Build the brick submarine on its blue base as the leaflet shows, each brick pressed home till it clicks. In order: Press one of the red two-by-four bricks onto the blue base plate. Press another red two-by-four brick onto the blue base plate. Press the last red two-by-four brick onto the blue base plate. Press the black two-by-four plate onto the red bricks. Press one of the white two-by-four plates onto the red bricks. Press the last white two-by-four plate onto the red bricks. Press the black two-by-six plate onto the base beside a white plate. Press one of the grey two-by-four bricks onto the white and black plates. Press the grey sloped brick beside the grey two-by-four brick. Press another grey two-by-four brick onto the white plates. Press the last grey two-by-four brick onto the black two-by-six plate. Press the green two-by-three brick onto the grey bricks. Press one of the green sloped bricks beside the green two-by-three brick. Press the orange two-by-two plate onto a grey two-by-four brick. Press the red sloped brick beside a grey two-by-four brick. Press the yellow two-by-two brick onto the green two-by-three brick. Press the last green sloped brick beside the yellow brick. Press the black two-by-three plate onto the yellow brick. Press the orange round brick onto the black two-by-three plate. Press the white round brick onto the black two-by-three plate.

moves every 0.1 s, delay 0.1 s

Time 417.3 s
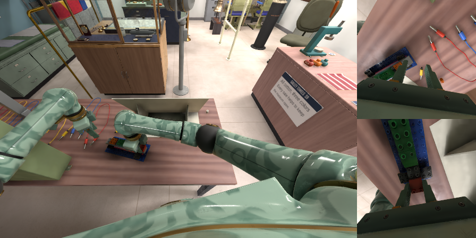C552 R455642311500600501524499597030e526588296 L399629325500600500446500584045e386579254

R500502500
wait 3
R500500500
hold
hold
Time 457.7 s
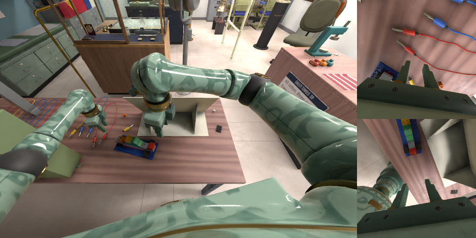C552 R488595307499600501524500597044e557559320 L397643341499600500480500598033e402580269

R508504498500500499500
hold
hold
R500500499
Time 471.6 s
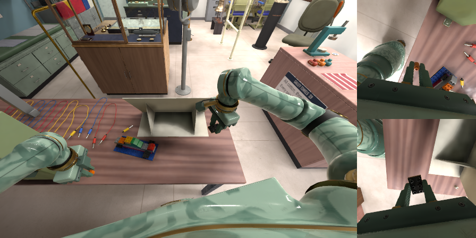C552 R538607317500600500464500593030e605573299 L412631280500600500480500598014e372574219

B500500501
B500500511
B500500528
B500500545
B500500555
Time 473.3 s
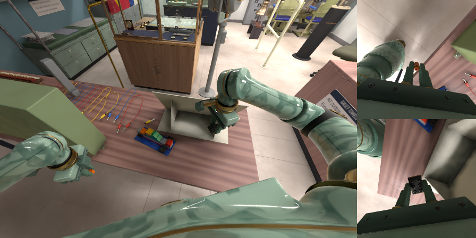C552 R537608317500600500467500594030e604574300 L412630281500600500481500598014e372575221

R461509499500513500500 L496487534500504500500
R455510501500513501500e459510517 L496488534500505500500
R451510502500513501500e454512515 L497491529501505500500
R450509504500513501500e452509513 L498497520501503500500
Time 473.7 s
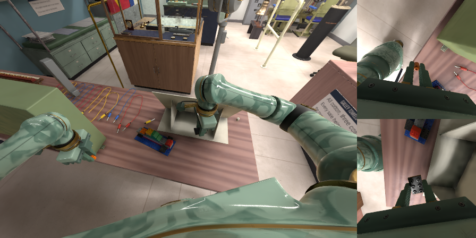C552 R518612317500600500488500599030e584577308 L410625296500600500489500599014e376577234

R450508505501513501500e452507509 L498502512500502500500
R450509506501513501500e452507505 L499502505
R450510508500513501500e451506502
R451511510500513501500e451507498
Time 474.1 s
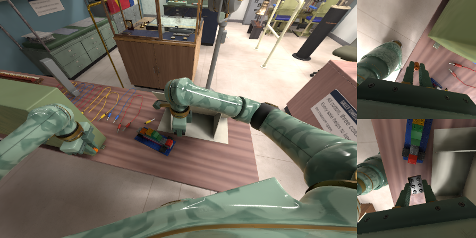C552 R499616319501600500506500600030e568579311 L410625301500600500491500600014e377578237

R452513511501513501500e452507494
R453516513501513501500e452507490
R456518514501513501500e454505488
R465518514501513501500e462504488
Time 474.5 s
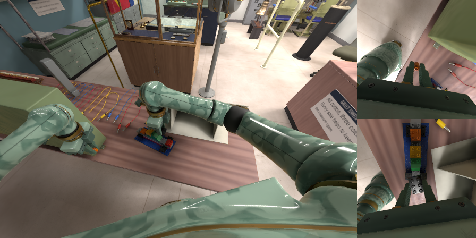C552 R478622324501600500525500597030e547582309 L410625301500600500491500600014e377578237

R475518513501512501500
R485514509501510501500
R492510506500507501500
R497507503500504501500
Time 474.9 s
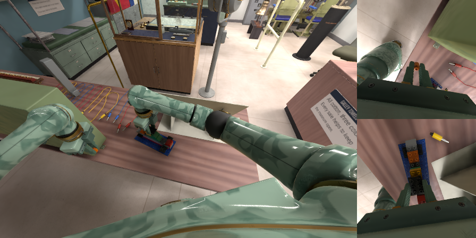C552 R466629329501600500542499591030e534582305 L410625301500600500491500600014e377578236

R500505501
R501503500
hold
hold
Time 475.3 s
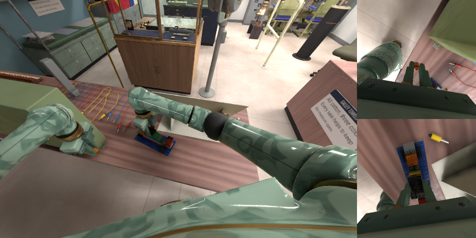C552 R465632330500600500545500589030e533583304 L410625301500600500491500600014e377578237

hold
hold
R500487500
R500475500
R501471500
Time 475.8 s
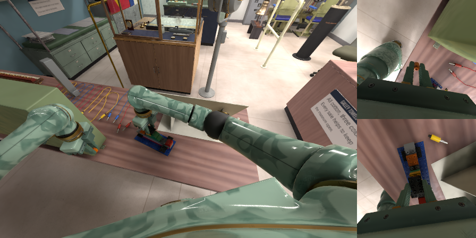C552 R465627330500600500545500589030e533581305 L410625301500600500491500600014e377578236

R501473499
R500483499
hold
R500499500
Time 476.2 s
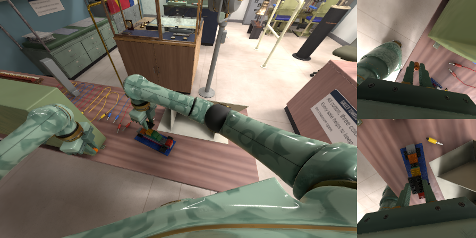C552 R465620330500600500545500589030e533577307 L410625301500600500491500600014e377578237

R500499500
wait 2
R500507500
R500515500
R500521499
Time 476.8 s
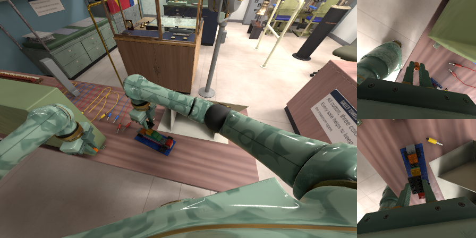C552 R465622330500600500545500589030e533578307 L410625301500600500491500600014e377578237

R501523500
R501518500
R500511500
R500506500
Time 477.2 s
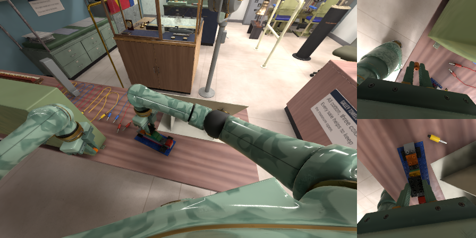C552 R465630330500600500545500589030e532582304 L410625301500600500491500600014e377578236

R500505499
hold
hold
hold
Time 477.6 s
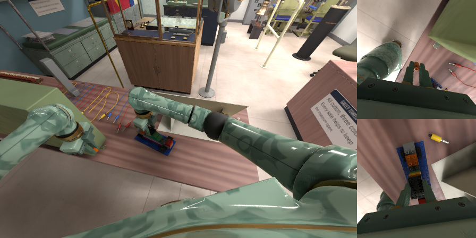C552 R465632330500600500545500589030e532582304 L410625301500600500491500600014e377578237

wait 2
R501502500
R501504500500500499500
R500504500
R500503500
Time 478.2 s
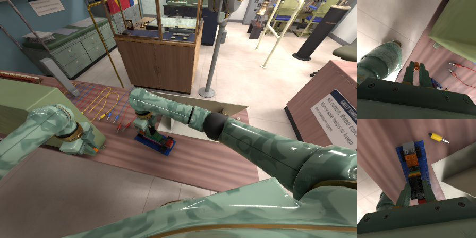C552 R465633330501600500545499589030e532582304 L410625301500600500491500600014e377578236

R500505500
R500507500
R500510500
R500512500
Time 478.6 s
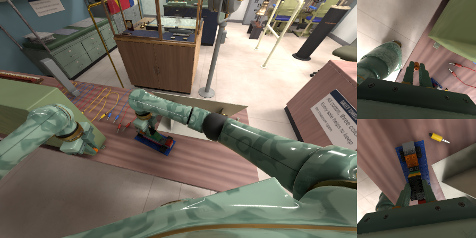C552 R465634330501600501545499589031e531583304 L410625301500600500491500600014e377578237

R501514500
R501516500
R501517500
R501516500
R501510499 L499501502
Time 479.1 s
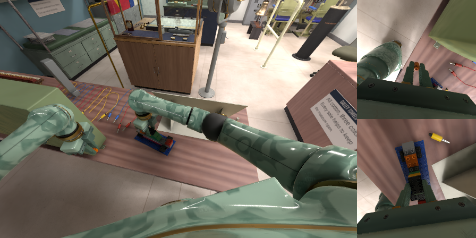C552 R465635331501600501545499589031e531583304 L410625301500600500491500600014e377578237

R501503499
R501502499
hold
R500501499
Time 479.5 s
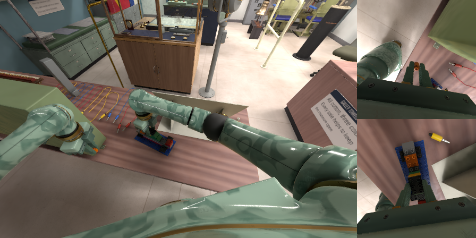C552 R465634330501600501545499589030e532583303 L410625301500600500491500600014e377578236

hold
R500500500500500500500
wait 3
R500500500500500500514
hold
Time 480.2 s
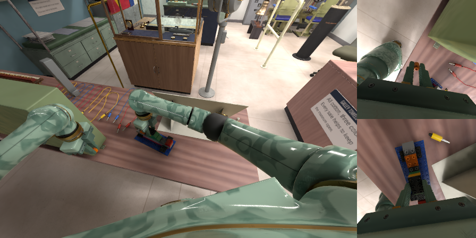C552 R465634330501600501545499589042e532583303 L410625301500600500491500600014e377578237

hold
hold
R501499499
R501494499
R502489499
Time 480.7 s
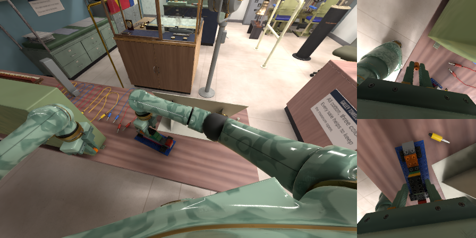C552 R465633330501600501545499589044e532583303 L410625301500600500491500600014e377578236

R512489499499499500500 L505496494500504500500
R526492498499498500489 L512492487500508500500
R540496495500498500500 L525491486500509500500
R549500491500497500500 L537491490500509500500
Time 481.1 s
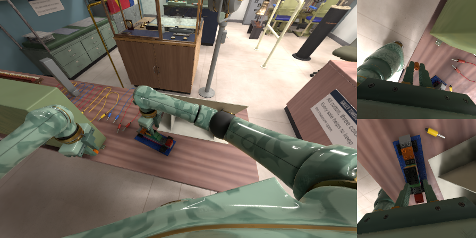C552 R475630329501600501543499590033e543585306 L415623297500600500501500600014e377577236

R552504488500497500500 L546493499500510500500
R552506487499497500500 L551495507500510500500
R551507487499497499500e550509492 L552498514500509500500e529512540
R551507488 L551500519500510500500
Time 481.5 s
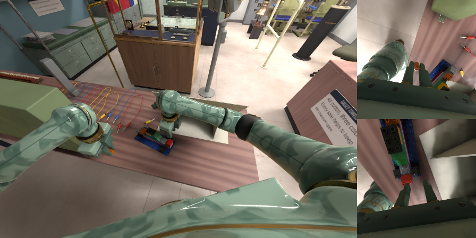C552 R498632324500600501539499592033e566589305 L436621299499600500515500599014e385580250

R552508488500498500500 L550503523500510499500
R552507489499497500500 L548504527500510499500
R552506489499497499500e548499480 L544505531501509500500e544510531
R552506490500497499500e547497476 L540507535501509500500e547511526
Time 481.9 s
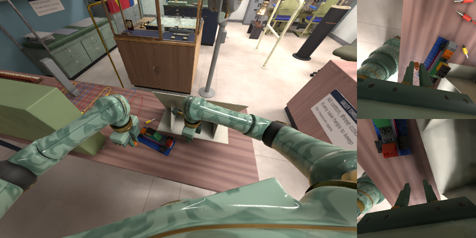C552 R520635319500600500535500594033e588590298 L457622311499600500530501595014e402584267

R552506490500497500500e547493474 L531508534501510499500
R552505491499497500500e546489473 L521508530501510499500
R552505491 L511507522501508499500
R552505492500498499500 L504505515501506500500
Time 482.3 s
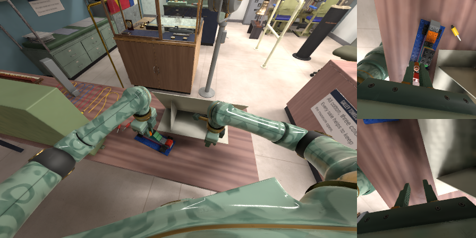C552 R543637316500600500531500595033e608585286 L467625324500600499543500590014e417586274

R551505493500497499500 L501504508
R551505494500497500500 L499504503
R552507497500497500500 L499503500
R552508499500497500500
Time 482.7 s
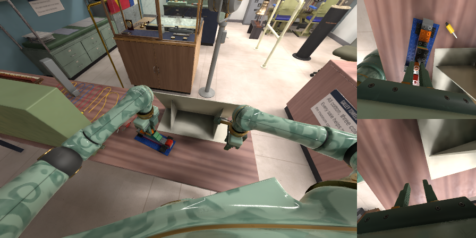C552 R565640314500600500527500596033e625572275 L467627327500600500545500589014e419587274

R551509504500498500500
R550510509500498500500
R546511518500497500500
R541512527500497499500
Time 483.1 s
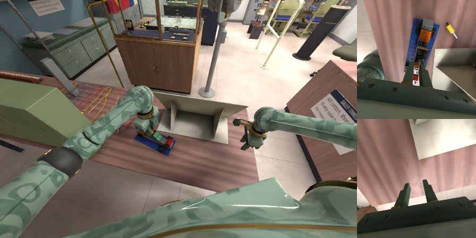C552 R587644318500600500523500597033e631559270 L467627327500600500545500589014e419587274

R532511537500497499500
R522508544501497500500
R513505549501497500500
R506502552
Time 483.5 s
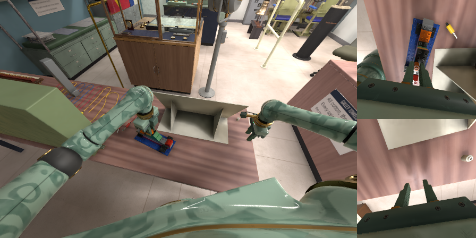C552 R597648334500600500520500598033e629565272 L467627327500600500545500589014e419587274

R501500553500497499500
R497498552500497499500
R494496546501497500500
R493496537501497500500
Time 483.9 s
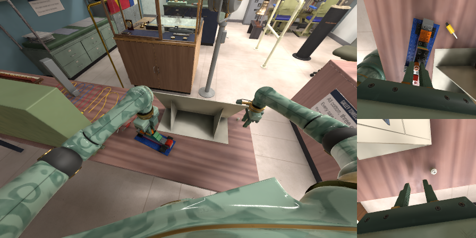C552 R598648358499600499516501599033e612578289 L467627326500600500545500589014e419587274

R495496526501497499500
R496497517
R497499509
R498502503
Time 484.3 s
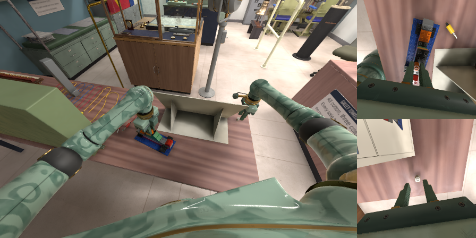C552 R597647366500600500513500599033e606578295 L467627327500600500545500589014e419587274

R499502501
R499501500
hold
hold
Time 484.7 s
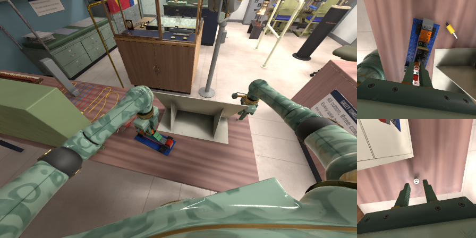C552 R596648366500600500513500599033e604579296 L467627327500600500545500589014e419587274

hold
L500501500
L500502501500500499500
L500502501
L500502500
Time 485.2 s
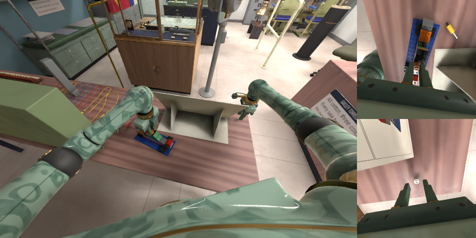C552 R596648366500600500513500599033e604579296 L467628327500600500545500589014e420587274

L500502499
L500503499
L500505499
R500500500 L500506499
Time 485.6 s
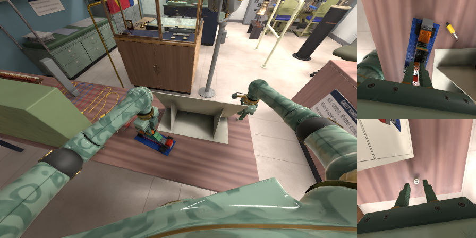C552 R596648366500600500513500599033e604579296 L467629327501600500545500589014e420588273

R499505500 L500507499
R499510500 L500509499
R499512500
R500512501
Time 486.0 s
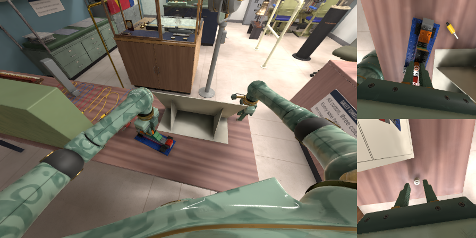C552 R596651367500600500513500599033e602580297 L467630328500600501545499589014e420588274

R499509501500499500500 L500506499
R499506501 L500503499
R500503501500500500500
hold
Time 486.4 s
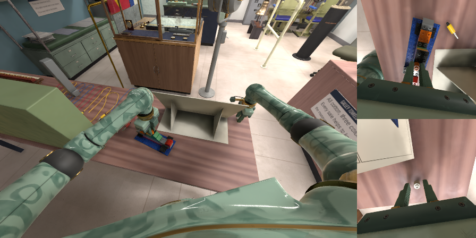C552 R596654367500600500512500599033e601581297 L467629327500600500545500589014e420588273

hold
R500499500500500500466
hold
hold
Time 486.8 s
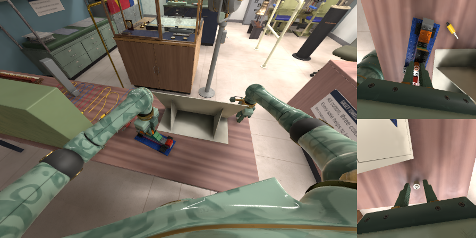C552 R596654367500600500512500599015e601581297 L467629327500600501545499589014e420588273

hold
hold
hold
L500500500500500500500
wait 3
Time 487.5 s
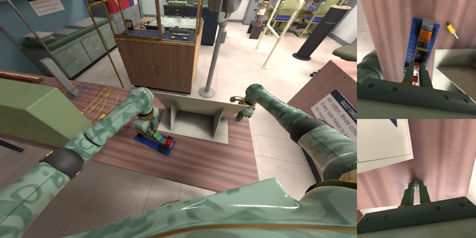C552 R596654367500600500512500599014e601581297 L467629327500600500545499589014e420588273

L500500500500500500514
hold
hold
R500500499
R500498499 L500496499
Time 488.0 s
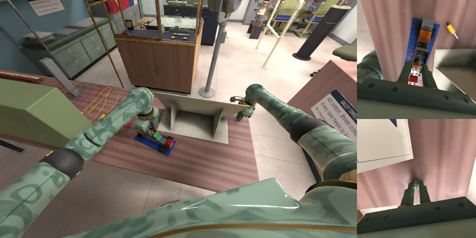C552 R596654367500600500512500599014e601581297 L467630327500600500545500589028e420588273

R500494499 L500488499
R499487500 L497478497500499500500
R496478500500501500500 L490469493500497500500
R493469500500503500500 L480466487500495500500
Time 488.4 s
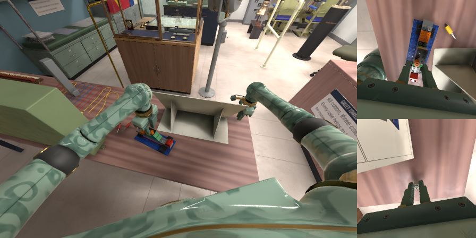C552 R596650367500600500513500599014e602580296 L466623326500600500544499590028e418585274

R489459499500503500500 L469469480500494500500
R484453498499502500500 L461475474499494500500
R479450498499502500500 L457481472499494500500e456485478
R475451498500503500500 L455487471499494500500e458490471
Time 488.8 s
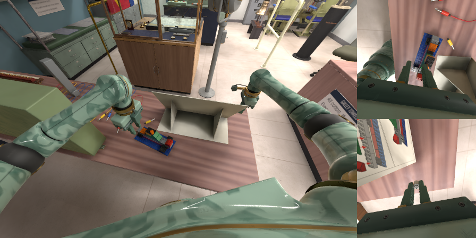C552 R589630366501600500517499599014e608573296 L450610316500600501535499594028e397575269

R471454496500503501500 L454492470499494500500e460492466
R468457495499502501500 L457497471499494500500
R465459494499502500500 L464501475499494500500
R462462492499502500500 L473504482499495501500
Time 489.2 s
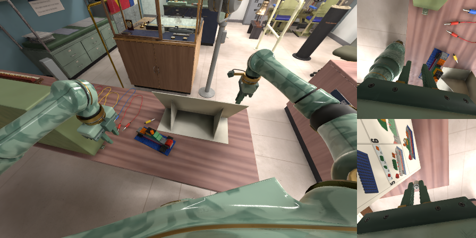C552 R577613365500600501521499598014e608568299 L434608305501600501528499596028e385572258

R460464490499503500500 L482506489499496501500
R458467489 L490505494499497500500
R456470487500502501500 L496503497
R455473485500503501500
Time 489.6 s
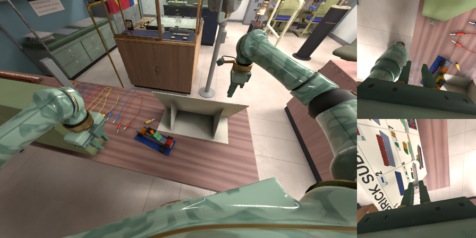C552 R557596359500600501525499597014e603559306 L428610300500600500522500597028e379572249

R454475483499503500500
R453478481499502500500
R453482480500502501500
R452486479500503501500e475489514
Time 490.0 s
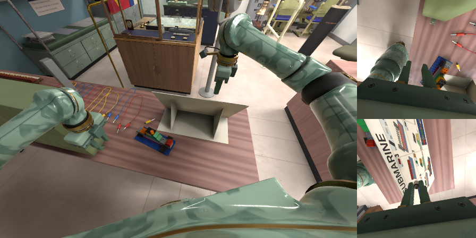C552 R537587351500600501529499596014e595551313 L428610300500600500523500597028e379572249

R452489478e472491514
R452493477499502500500e470494513
R452499476499503500500
R451504477500503501500
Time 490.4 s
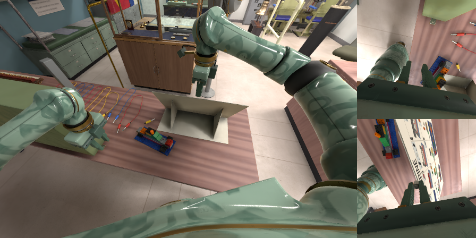C552 R516584341501600500533500595014e582548319 L428610300500600500523500597028e379572249

R452509477500503501500
R453514478
R455520481500502501500e461515503
R456526484500503501500e461521500
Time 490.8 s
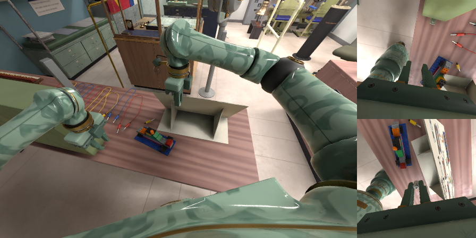C552 R496590332501600500536500593014e565550321 L428610300500600500523500597028e379572249

R458530487500503501500e461523497
R460534491501502501500e463525493
R462538496501502501500e464528490
R465541500500503501500e466529487
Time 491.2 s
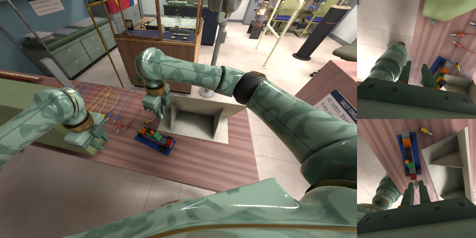C552 R478605328501600500540500592014e548560319 L428610300500600500523500597028e379572249

R468543506500503501500e467529484
R472541510501503501500
R478535511
R485526510501502501500
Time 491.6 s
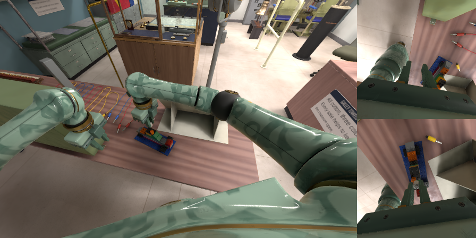C552 R466620330501600499543500590014e537569313 L428610300500600500523500597028e379572249

R491518508501502500500
R496512506
R499507503
R500504501
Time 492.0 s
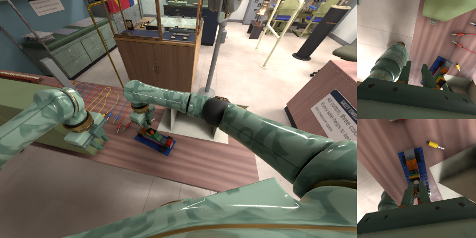C552 R462627333501600500545500589014e530572309 L428610300500600500523500597028e379572249

hold
hold
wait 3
R501502500
R501504501
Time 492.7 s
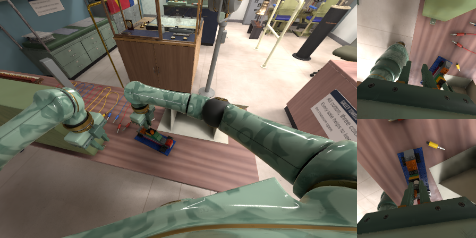C552 R462628333500600500545499589014e530572309 L428610300500600500523500597028e379572249

R501504501
R500503500
R500505499
R500506499
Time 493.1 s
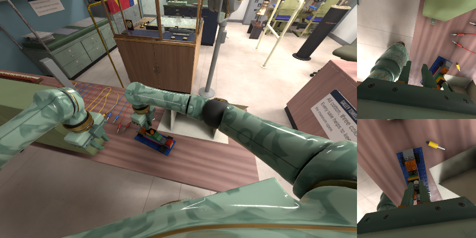C552 R462630334500600500545500589014e530573309 L428610300500600500523500597028e379572249

R500507500
R500509500
hold
hold
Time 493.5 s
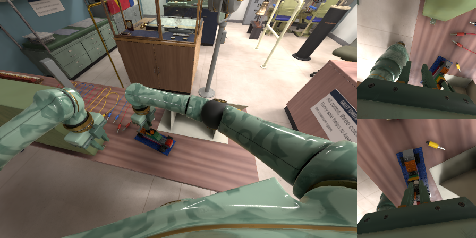C552 R462631334500600501545499589014e529573309 L427610301500600500523500597028e379572249

R501506500
R501503500
hold
hold
